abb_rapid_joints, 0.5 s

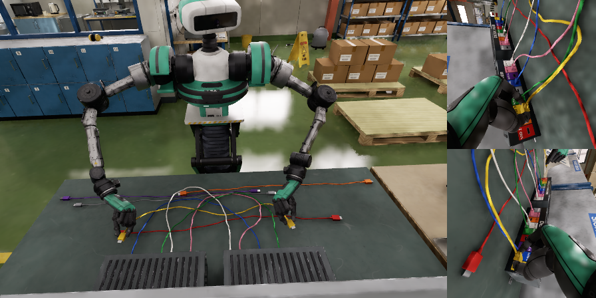R joints 68 67 -99 83 -19 19 31, 553 -324 69, 70 -7 -71, 10 99 1, 7, tips 15 32 124, 15 63 126, 7 45 63, -10 44 55, -22 42 51. L joints 30 64 -55 101 51 -18 -48, 531 260 73, 68 21 -70, -28 96 1, 6, tips 15 -32 124, 15 -62 125, 7 -45 63, -10 -42 56, -22 -41 51. Torso joints 337. Base. Camera 1079 38 795, -81 0 -59, 2 100 -3
T_ROB_R: MoveAbsJ [67.6,67.2,-98.8,83.5,-18.7,18.6,30.9], vmax, fine, tool0;
T_ROB_R: g_MoveTo 6.6;
T_ROB_R: Set_thumb [14.9,32.2,124.3];
T_ROB_R: Set_index [15.1,62.8,125.6];
T_ROB_R: Set_middle [6.9,44.9,62.5];
T_ROB_R: Set_ring [-10.0,43.5,55.4];
T_ROB_R: Set_little [-21.7,41.8,50.8];
T_ROB_L: MoveAbsJ [30.0,63.6,-54.7,101.2,50.7,-17.8,-47.7], vmax, fine, tool0;
T_ROB_L: g_MoveTo 6.0;
T_ROB_L: Set_thumb [15.0,-32.1,123.8];
T_ROB_L: Set_index [15.3,-61.5,125.3];
T_ROB_L: Set_middle [6.7,-44.7,62.6];
T_ROB_L: Set_ring [-10.0,-42.0,56.3];
T_ROB_L: Set_little [-21.7,-41.3,51.2];
Set_torso [336.9];
Set_base [0.0,0.0,0.0];

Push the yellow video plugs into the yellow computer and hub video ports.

T_ROB_R: MoveAbsJ [65.3,56.7,-95.7,67.0,-17.3,28.3,26.4], vmax, fine, tool0;
T_ROB_R: g_MoveTo 0.0;
T_ROB_R: Set_thumb [16.7,46.7,120.2];
T_ROB_R: Set_index [17.0,47.9,120.7];
T_ROB_R: Set_middle [6.9,44.4,63.0];
T_ROB_R: Set_ring [-10.3,42.9,55.7];
T_ROB_R: Set_little [-21.2,41.7,51.1];
T_ROB_L: MoveAbsJ [38.6,51.6,-55.3,78.9,103.9,-27.1,-111.7], vmax, fine, tool0;
T_ROB_L: g_MoveTo 0.0;
T_ROB_L: Set_thumb [18.5,-61.1,111.5];
T_ROB_L: Set_index [21.0,-33.1,112.5];
T_ROB_L: Set_middle [6.6,-44.7,63.0];
T_ROB_L: Set_ring [-10.5,-41.5,56.8];
T_ROB_L: Set_little [-21.2,-40.9,51.5];
Set_torso [337.8];
